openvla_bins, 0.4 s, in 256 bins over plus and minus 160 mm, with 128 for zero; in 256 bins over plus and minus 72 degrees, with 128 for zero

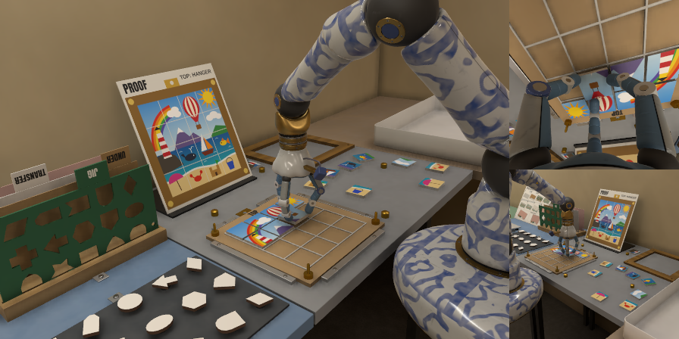R 90 89 1003, 5 93 38, -100 6 -2, 45, tips 0 -31 146, 26 15 147, -26 16 147. Base. Camera 1321, -6 -93 -37

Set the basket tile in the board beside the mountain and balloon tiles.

128 135 131 128 128 128 54 128 128 128 128 128 128 128 128 128 128 128 128
